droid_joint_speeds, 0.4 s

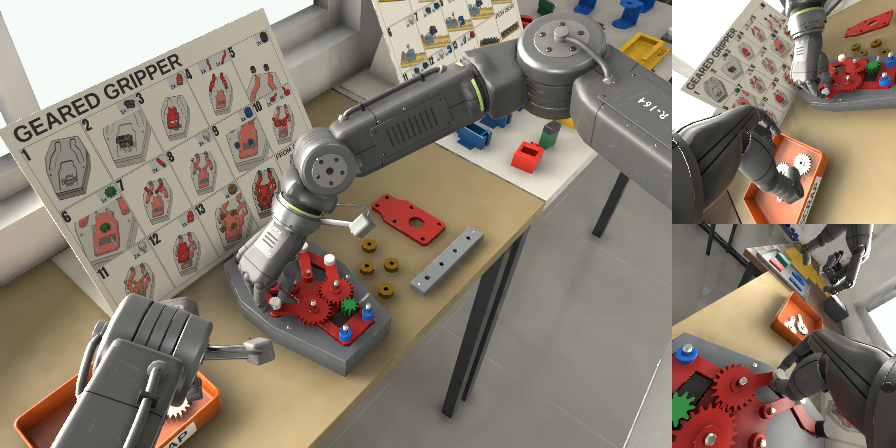R joints 97 29 -112 87 119 -38 -36, 538 -22 62, 0 1 -100, 19 98 1, 3, tips 13 28 104, 13 50 105, 6 38 53, -9 36 47, -18 35 43. L joints 111 50 -114 114 79 -44 32, 517 129 137, 0 1 -100, -80 61 0, 32, tips 13 -9 92, 13 -70 92, 5 -37 62, -8 -34 56, -18 -32 50. Torso joints 606. Base. Camera 199 316 701, 40 -56 -72, -80 -59 1

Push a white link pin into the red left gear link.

[0.00, 0.00, 0.00, 0.00, 0.00, 0.00, 0.00, 0.94, -0.004, -0.046, 0.016, -0.007, 0.047, 0.017, 0.000, 0.000, 0.000, 0.000, 0.000, 0.000, 0.000, 0.000, 0.000, 0.00, 0.00, 0.00, 0.00, 0.00, 0.00, 0.00, 0.60, 0.000, 0.000, 0.000, 0.000, 0.000, 0.000, 0.000, 0.000, 0.000, 0.000, 0.000, 0.000, 0.000, 0.000, 0.000, 0.000, 0.000, 0.000, 0.000]
